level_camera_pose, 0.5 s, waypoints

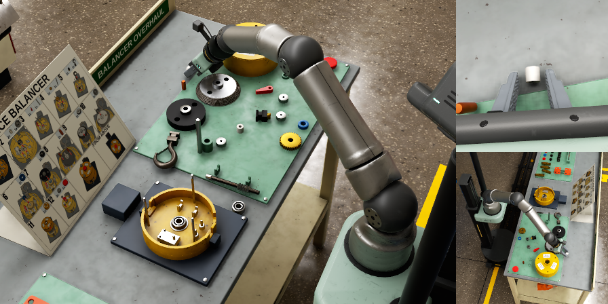R -123 1294 1510, -52 78 35, 56 0 83, 34. Camera 2236, -1 74 67, 100 1 0
R469824628448578535556500583034

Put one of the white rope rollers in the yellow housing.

R469821627448578536557500582000
